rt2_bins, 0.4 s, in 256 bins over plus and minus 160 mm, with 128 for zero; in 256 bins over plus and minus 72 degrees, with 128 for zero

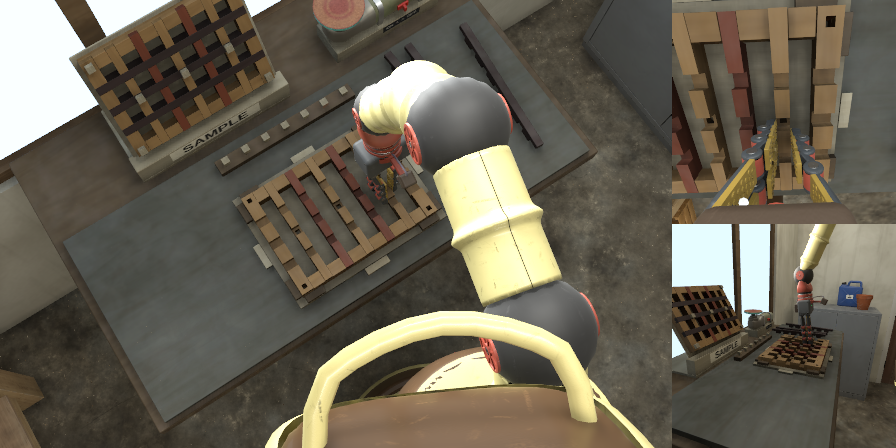R 538 87 56, -14 -6 -99, 41 -91 0, 15. Camera 73 235 1479, 28 -3 -96, -15 -99 -1

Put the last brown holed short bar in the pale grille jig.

0 130 129 127 126 131 128 255
